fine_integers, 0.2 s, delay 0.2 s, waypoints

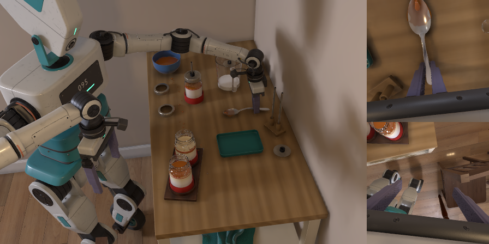R 340 -189 262, 0 0 -100, 21 -98 0, 128. L 573 514 14, 5 3 -100, -51 86 0, 13. Base. Camera 958 -762 1163, -37 64 -67, 89 44 -8
33988,-18938,26171,-31241,-3241,12,12800,57287,51363,1403,-8086,29717,294,1343,0,0,0

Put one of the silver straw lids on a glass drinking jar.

33976,-18891,26139,-31204,-3186,-56,12800,57326,51307,1395,-8072,29691,298,3443,-1,1,6
